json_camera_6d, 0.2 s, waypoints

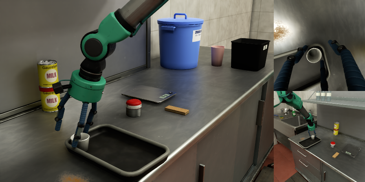R -198 132 954, -31 88 37, -92 -37 9, 88. Camera 482, -1 -95 -31
{"arm": {"position": [-0.198, 0.132, 0.954], "rotation": [-0.214, 0.310, -0.926, -0.925, -0.370, 0.090], "gripper": 0.088}}

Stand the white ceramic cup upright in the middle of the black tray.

{"arm": {"position": [-0.198, 0.135, 0.955], "rotation": [-0.205, 0.311, -0.928, -0.927, -0.366, 0.082], "gripper": 0.061}}
